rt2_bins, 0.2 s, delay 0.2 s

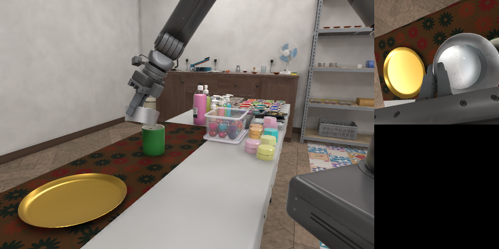R 539 442 872, 18 48 -86, 71 -67 -23, 6. Camera -191 545 1025, 90 -34 -26, -35 -93 1

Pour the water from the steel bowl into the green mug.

0 128 128 128 128 128 128 255
